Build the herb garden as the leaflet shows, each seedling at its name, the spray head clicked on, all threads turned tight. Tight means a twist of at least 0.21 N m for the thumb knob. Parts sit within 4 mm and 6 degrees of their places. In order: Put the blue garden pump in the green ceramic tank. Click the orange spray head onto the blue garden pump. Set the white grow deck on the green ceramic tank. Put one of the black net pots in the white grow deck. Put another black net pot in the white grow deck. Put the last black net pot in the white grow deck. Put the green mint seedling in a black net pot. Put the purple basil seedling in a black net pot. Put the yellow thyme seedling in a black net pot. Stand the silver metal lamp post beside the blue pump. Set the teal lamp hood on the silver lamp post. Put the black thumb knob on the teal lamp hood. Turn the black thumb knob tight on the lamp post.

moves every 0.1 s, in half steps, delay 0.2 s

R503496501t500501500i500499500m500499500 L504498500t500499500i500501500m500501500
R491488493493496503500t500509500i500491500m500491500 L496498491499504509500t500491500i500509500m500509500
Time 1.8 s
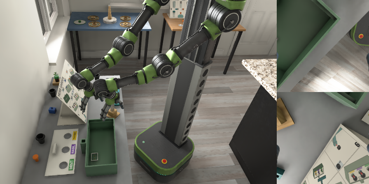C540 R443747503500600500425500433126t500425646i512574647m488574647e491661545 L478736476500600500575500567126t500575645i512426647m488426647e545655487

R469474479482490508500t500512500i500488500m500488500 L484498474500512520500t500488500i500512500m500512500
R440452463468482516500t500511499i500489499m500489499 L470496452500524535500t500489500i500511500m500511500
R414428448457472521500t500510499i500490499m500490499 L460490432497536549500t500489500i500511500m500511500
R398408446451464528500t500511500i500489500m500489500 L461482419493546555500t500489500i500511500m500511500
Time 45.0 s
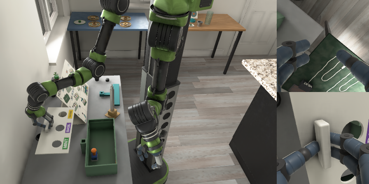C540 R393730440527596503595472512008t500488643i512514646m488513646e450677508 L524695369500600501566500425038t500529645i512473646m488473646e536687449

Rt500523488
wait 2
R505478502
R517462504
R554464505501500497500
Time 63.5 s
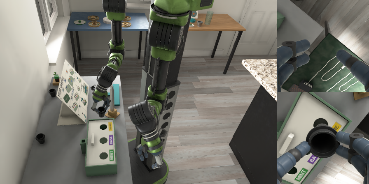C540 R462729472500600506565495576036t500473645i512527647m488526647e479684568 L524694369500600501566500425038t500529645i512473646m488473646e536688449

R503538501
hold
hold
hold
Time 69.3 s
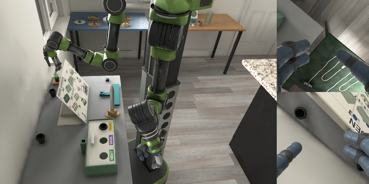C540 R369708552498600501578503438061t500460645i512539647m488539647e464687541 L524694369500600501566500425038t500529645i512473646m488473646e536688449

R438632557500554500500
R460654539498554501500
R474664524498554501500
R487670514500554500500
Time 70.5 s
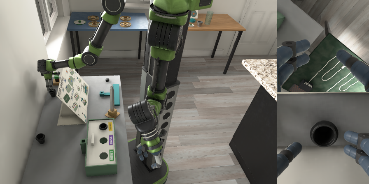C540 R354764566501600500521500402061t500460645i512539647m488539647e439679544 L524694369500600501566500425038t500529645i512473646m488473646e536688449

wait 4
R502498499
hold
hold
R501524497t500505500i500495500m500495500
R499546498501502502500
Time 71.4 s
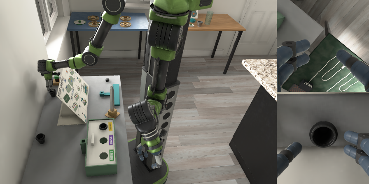C540 R355764565500600500521500402061t500460645i512539647m488539647e440680544 L524694369500600501566500425038t500529645i512473646m488473646e536688449

R499556498t500505500i500495500m500495500
R499542498t500505500i500495500m500495500
R502524499t500505500i500495500m500495500
Rt500505500i500495500m500495500
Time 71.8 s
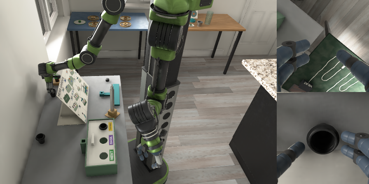C540 R354771565500600500520500402052t500465645i512534647m488534647e436678544 L524694369500600501566500425038t500529645i512473646m488473646e536688449

R503502501t500505500i500495500m500494500
Rt500501500i500499500m500499500
Rt500504499i500497499m500497499
Rt500505499i500496499m500496499
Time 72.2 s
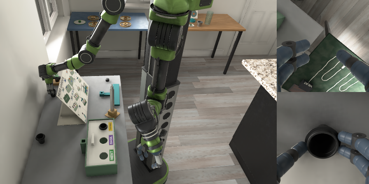C540 R354773565500600500520500402043t500469646i512530647m488529647e434677544 L524694369500600501566500425038t500529645i512473646m488473646e536688449

R503498501t500506499i500495499m500495499
R503494501
hold
Rt500506499i500495499m500495499
Rt500507498i500494499m500494499
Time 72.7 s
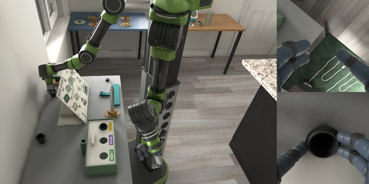C540 R354772565500600500520500402039t500471645i512528646m488528646e435677544 L524694369500600501566500425038t500529645i512473646m488473646e536688449

Rt500508498m500493499
Rt500508498i500493499
Rt500509498i500492498m500492498
R502488499i500491498m500491498
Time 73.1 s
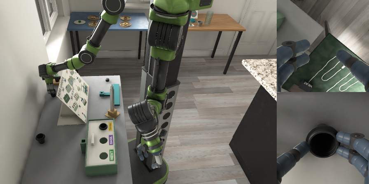C540 R354772565500600500520500402037t500473645i512527646m488527647e435677544 L524694369500600501566500425038t500529645i512473646m488473646e536688449

R502470499
R502432499498492501500
R504390498499478498500
R506356498499466498500
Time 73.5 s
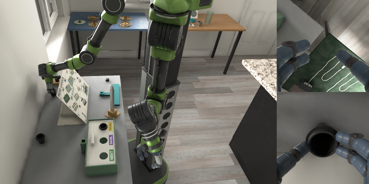C540 R354768565500600500521500402035t500473645i512526646m488525647e438679544 L524694369500600501566500425038t500529645i512473646m488473646e536688449

R507338495500460500500
R507332491500458500500
R508332488500456500500
R508332483499456498500
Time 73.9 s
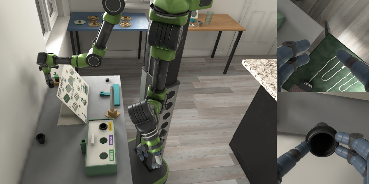C540 R355743564499600500541500409035t500473645i512526646m488525647e448683543 L524694369500600501566500425038t500529645i512473646m488473646e536688449

R509334476499456498500
R514336466499456498500
R520340455500456500500
R528356434500456500500
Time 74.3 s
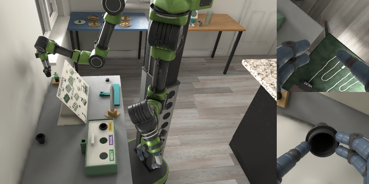C540 R356718561500600500560500420036t500473645i512526646m488525647e450683543 L524694369500600501566500425038t500529645i512473646m488473646e536688449

R538382407500456500500
R551420380499454498500
R562454362499454498500
R573480355499456498500
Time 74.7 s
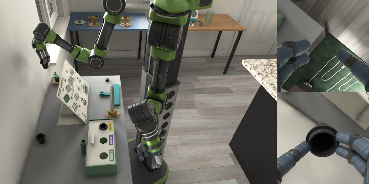C540 R360695549499600500578501438036t500473645i512526646m488526647e449683541 L524694369500600501566500425038t500529645i512473646m488473646e536688449

R584494357499456498500
R593498362499456498500
R601500365499456498500
R605500370497456499500
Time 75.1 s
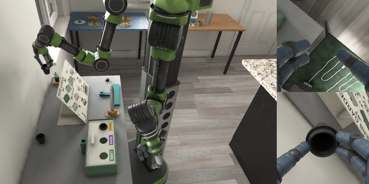C540 R372691525500600501592500460036t500473645i512526646m488526647e455685536 L524694369500600501566500425038t500529645i512473646m488473646e536688449

R608500373497458499500
R612500376497458499500
R615500377499456498500
R618500379499456498500
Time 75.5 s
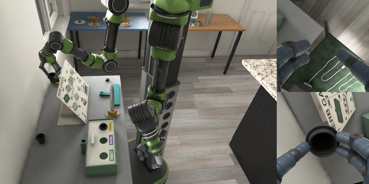C540 R389691503499600501599501484036t500473645i512526646m488526647e466687535 L524694369500600501566500425038t500529645i512473646m488473646e536688449

R619500381499456498500
R623500386497456499500
R626502389497456497500
R631500394497456497500
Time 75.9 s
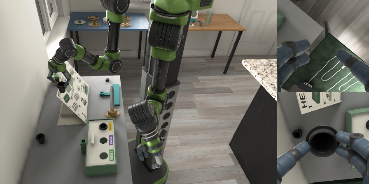C540 R411691480499600501599501513036t500473645i512526646m488526647e473687535 L524694369500600501566500425038t500529645i512473646m488473646e536688449

R633500399499456498500
R638502406499456498500
R644504414499456498500
R644520425499456498500
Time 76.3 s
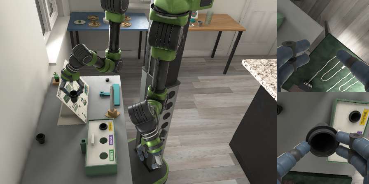C540 R433691462499600501593500538036t500473645i512526646m488526647e474687533 L524694369500600501566500425038t500529645i512473646m488473646e536688449

R638548436499456498500
R619584449498456496500
R596616461498456496500
R570640474498458496500
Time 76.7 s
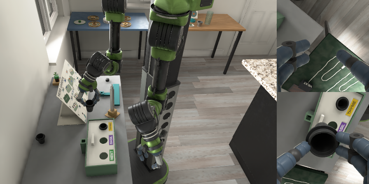C540 R456698450499600501580500560036t500473645i512526646m488526647e477687533 L524694369500600501566500425038t500529645i512473646m488473646e536688449

R548656484499456498500
R531664491497456499500
R520668496497456499500
R513650499497464499500
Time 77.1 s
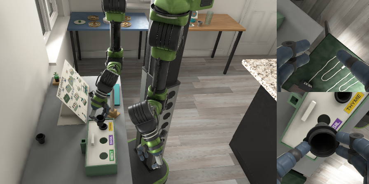C540 R465722446500600501562499579036t500473645i512526646m488526647e478688542 L524694369500600501566500425038t500529645i512473646m488473646e536688449

R507616501497476499500
R503574501497486499500
hold
hold
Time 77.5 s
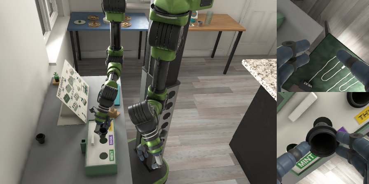C540 R467742445500600501548499587036t500473645i512526646m488526647e478687546 L524694369500600501566500425038t500529645i512473646m488473646e536688449

hold
R502500504
hold
hold
R501500502
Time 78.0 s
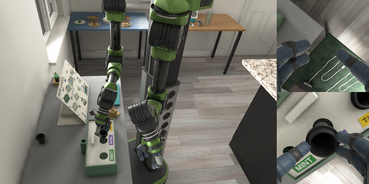C540 R467745445500600500547500588036t500473645i512526646m488526647e478687547 L524694369500600501566500425038t500529645i512473646m488473646e536688449

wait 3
R501520502499502498500
R501542502500502496500
R501564502
R501568502
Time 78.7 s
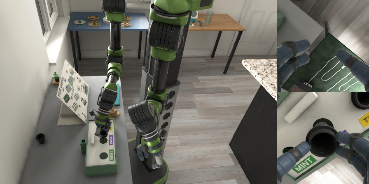C540 R467747445501600500547500588036t500473645i512526646m488526647e478687547 L524694369500600501566500425038t500529645i512473646m488473646e536688449

R501560502
R502544504
R501524502
hold
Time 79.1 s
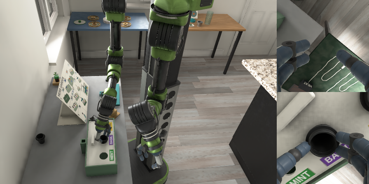C540 R467758445502600501548498588036t500473645i512526646m488526647e478687546 L524694369500600501566500425038t500529645i512473646m488473646e536688449

R501502502
hold
hold
Rt500505499i500496499m500496499
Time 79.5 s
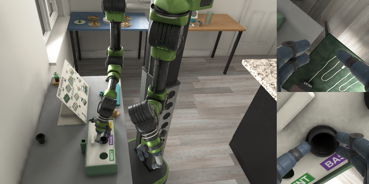C540 R467760445502600501548499588036t500473645i512526646m488526647e478687545 L524694369500600501566500425038t500529645i512473646m488473646e536688449

Rt500501500i500500501m500500501
Rt500498500i500502500m500502500
R501498502t500497500i500503500m500503500
Rt500496500i500504500m500504500
